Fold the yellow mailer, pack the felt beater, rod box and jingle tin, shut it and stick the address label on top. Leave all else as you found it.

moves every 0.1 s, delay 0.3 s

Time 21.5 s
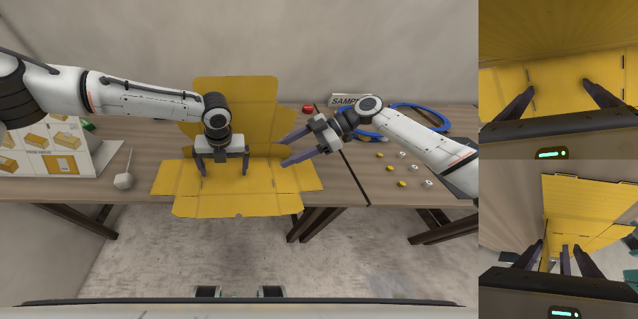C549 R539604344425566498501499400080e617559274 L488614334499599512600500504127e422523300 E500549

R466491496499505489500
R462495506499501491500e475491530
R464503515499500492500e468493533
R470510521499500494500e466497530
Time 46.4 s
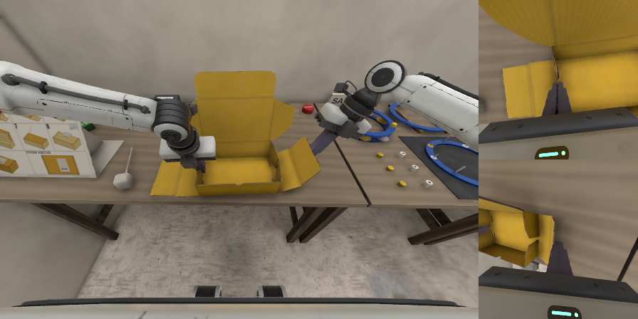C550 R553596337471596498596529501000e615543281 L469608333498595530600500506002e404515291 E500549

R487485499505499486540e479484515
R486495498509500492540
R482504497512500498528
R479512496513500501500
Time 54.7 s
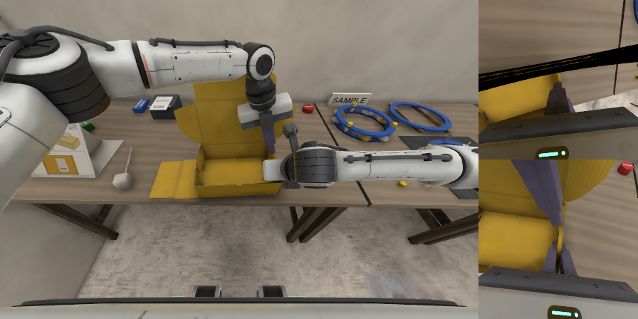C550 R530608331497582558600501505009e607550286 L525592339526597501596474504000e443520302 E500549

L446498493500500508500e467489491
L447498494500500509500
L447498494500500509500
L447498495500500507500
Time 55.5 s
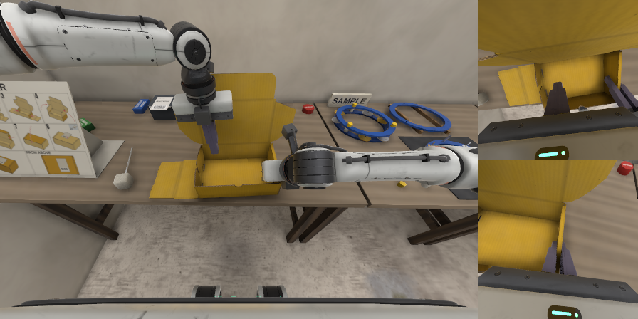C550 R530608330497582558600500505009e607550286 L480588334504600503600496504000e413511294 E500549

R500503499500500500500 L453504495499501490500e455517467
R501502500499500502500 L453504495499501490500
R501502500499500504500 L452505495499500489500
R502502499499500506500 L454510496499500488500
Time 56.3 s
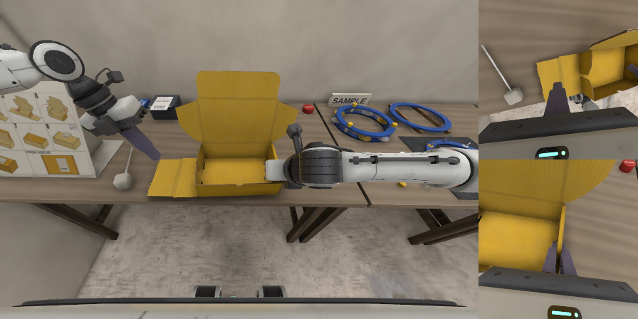C550 R531608330491582557600507505009e612550282 L435592330533594501594467504000e373526263 E500549

R500502500500500501500 L506542501501500495500
L518526501501500498500
L522508501
R500502500500500498500 L517493501
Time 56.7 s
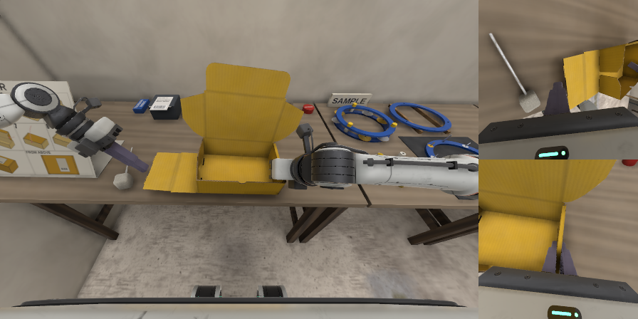C550 R531608330487581557599513504009e615551280 L426608329549587501587451504000e371533259 E500549

R499502500500500496500 L511485500
R498503500500500494500 L510482501500500503500
R497503500500500493500 L514482501499500506500
R498503500500500494500 L521480500499500510500
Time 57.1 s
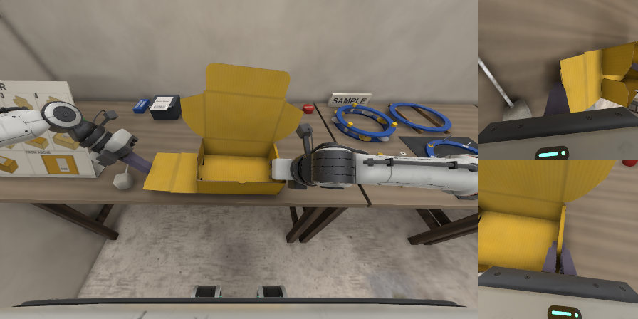C550 R531608330488581557599511504009e613551281 L433610330550587502587450504000e371533261 E500549

R498502500500500495500 L526478500499500513500
L529475501499500514500e522475528
L530473501499501515535e528470530
L528474501499500516500
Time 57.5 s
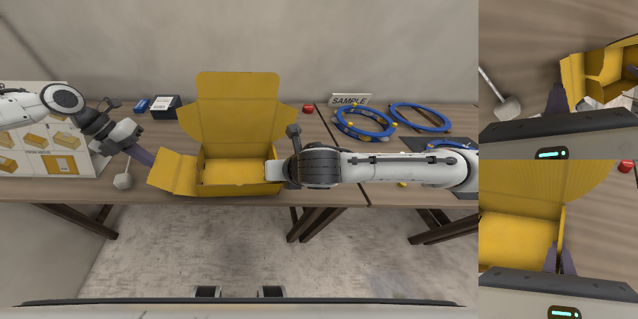C550 R531608330496582558600502504009e609550285 L439603330542591502591458504000e374529265 E500549

L524477501499500517540
L517480501501500517540
L512485500504500515540
L514495499508500509540
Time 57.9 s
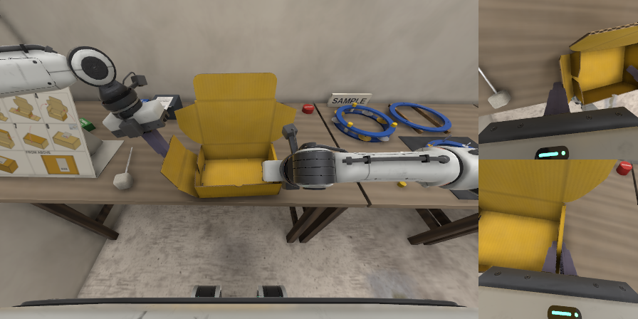C550 R530608330498582558600500504009e607550286 L451592330520598500598480504000e385518277 E500549

L519504499512500503540
L522511498513500500524
L523515498513500500500e508495504
L520517498513501500500e509496505
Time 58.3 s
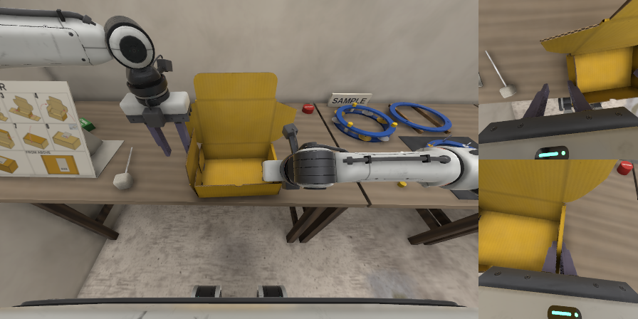C550 R530608330497582558600500504009e607550286 L459586330499600509600501504066e398508284 E500549

L515518497513501500495e507499505
L509519497512501499500e505503504
L506520497511501500478
L506520497510500500500
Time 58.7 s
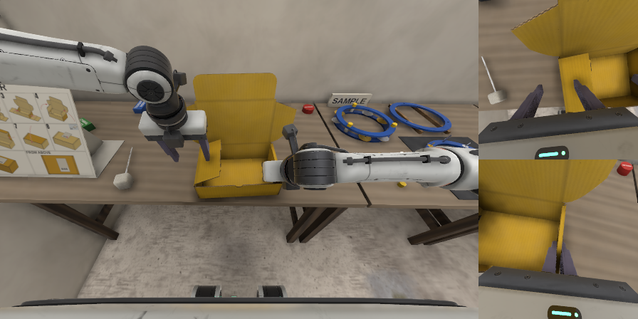C550 R530608330497582558600500505009e607550286 L467592330497595530600501505080e401507286 E500549

L507519498508500500478
L505520498507500501500
L502520498506500501496
L499519498506500501500
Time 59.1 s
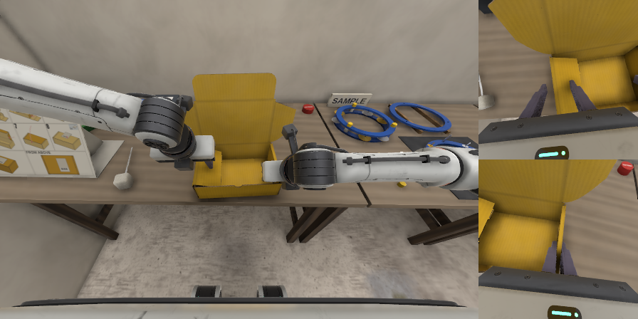C550 R530608330497582558600500505009e607550286 L471600329498589546600500504049e405509290 E500549

L496517499506500501460
L492510499503500501460
L492503498500501500473
L493501498e497496497
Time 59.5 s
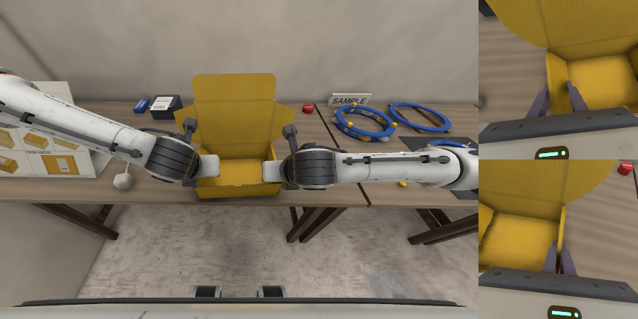C550 R530608330497581558600500505009e607551286 L472606328498584554600500504042e408514293 E500549

L495499499499500503500
hold
hold
hold
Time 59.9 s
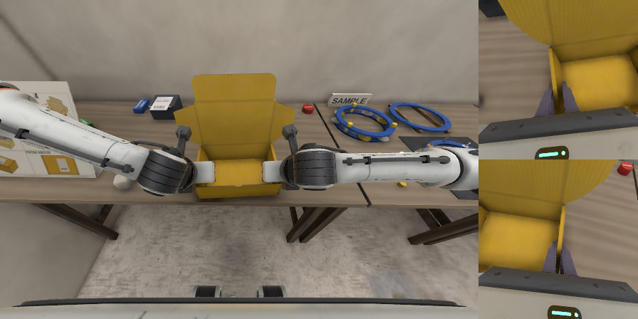C550 R530608330497582558600500505009e607550286 L470607328499582557600498505015e405514291 E500549

hold
hold
R500500500500500500500
hold
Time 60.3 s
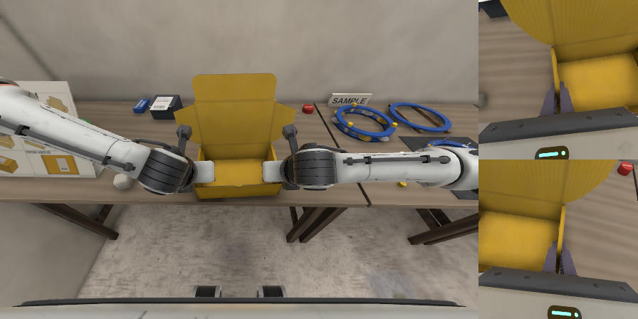C550 R530608330497582558600500505009e607550286 L469607327497582557600500505009e406514292 E500549

L500500500
hold
R500500500
hold
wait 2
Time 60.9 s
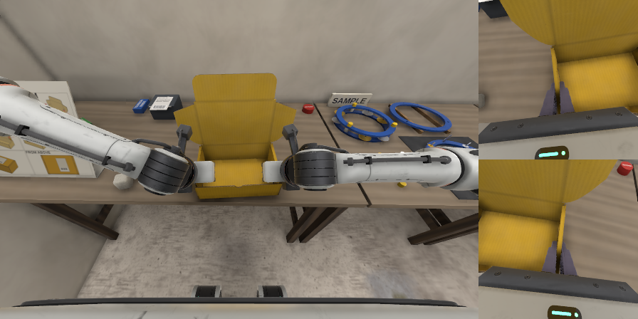C550 R530608330497582558600500505009e607550286 L469607327497582557600500505009e406514292 E500549

R500500500500500500515 L500500500500501500508
hold
hold
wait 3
R500498501499500500500
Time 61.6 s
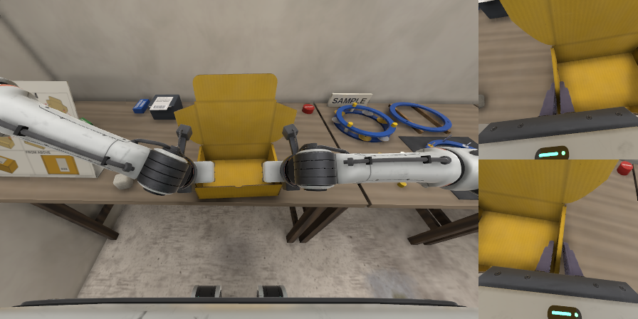C550 R530608330497582558600500505024e607550286 L469607327498582557600500504009e406514292 E500549

R500490502493500499500
R500481503488500499500
R500475503485500499500
R498471502483499499497
R495471502483499500496
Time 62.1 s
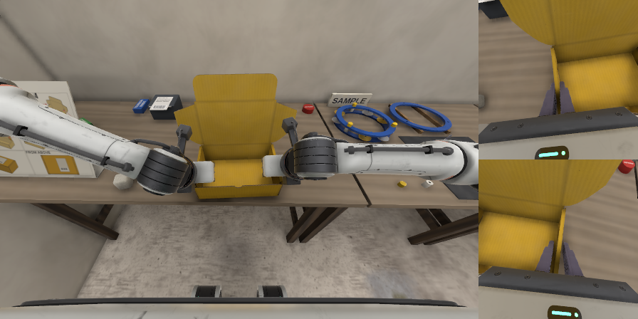C550 R531604331498587550600500505024e606547287 L469607327498582557600500504009e406514292 E500549

R487475502484499501500
R471484503485499503497
R457492504486499505500e460494520
R451496504486499506497e457498518
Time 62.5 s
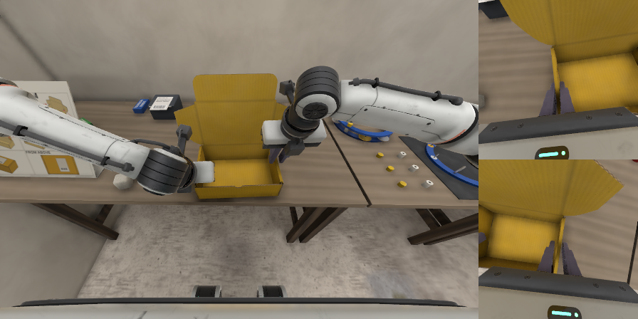C550 R528592332497596527600501506020e600539292 L469607327498582557600500504009e406514292 E500549

R450497505488500506500e456500515
R450499504492500507497e460502511
R450501503496500507500e465504507
R450503503498500507497e466503505
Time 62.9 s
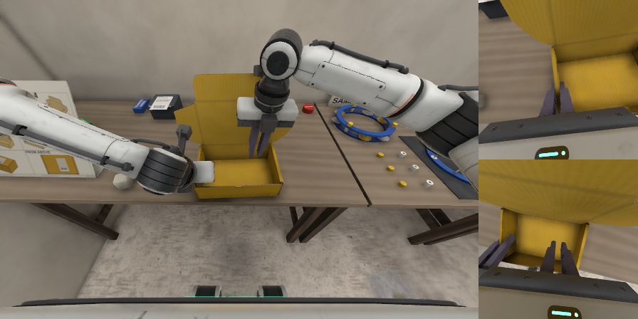C550 R507589333489599505599510506014e582538300 L469607327497582557600500504009e406514292 E500549

R450504503499500507500
R451504502499500507497
R454505502499500506500
R468511502500500504500
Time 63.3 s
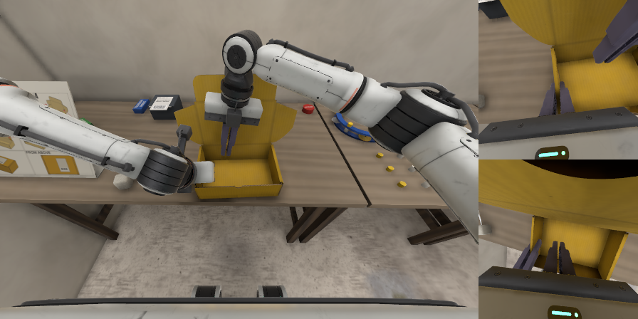C550 R485590335479598500598521506005e565539303 L469607327498582557600500504009e406514292 E500549

R483516501500500503500 L500501499
R494517501 L501502495500499500500
R498516500 L502504492
R500516500 L502505493499499500500
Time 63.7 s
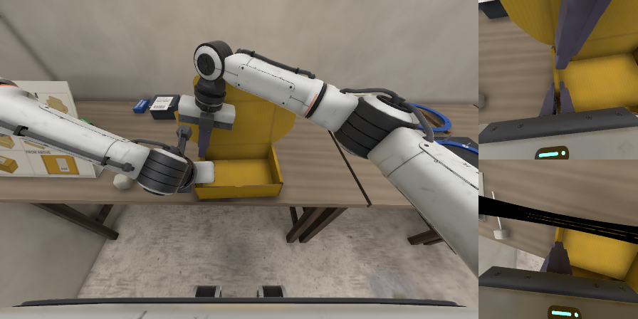C550 R471593335474596498596526505000e555541302 L469607327498582557600500504009e406514292 E500549

R500519499 L502505495499500500508
R500520500 L502505496
R500521500
hold
